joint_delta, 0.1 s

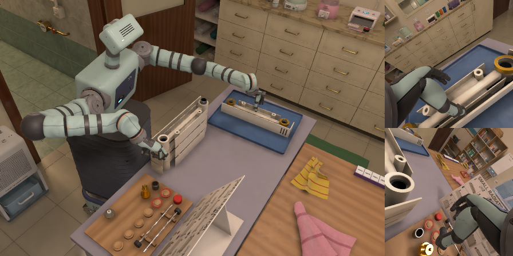R joints 45 119 -22 131 110 -62 60, 434 -328 1032, 0 0 -100, 100 9 0, 28, tips 13 11 91, 13 67 92, 5 36 62. L joints 88 34 -45 43 70 -114 143, 732 275 932, 24 -14 -96, -17 -98 10, 66, tips 13 0 104, 18 -79 106, 3 -79 105. Torso joints 183. Base. Camera 821 -1034 1968, -23 68 -69, 93 36 4

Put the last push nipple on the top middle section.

R459496437525373590522499t500500500i500500500m500500500 L501497499495498504498501t500501500i500500500m500500500 B500500500
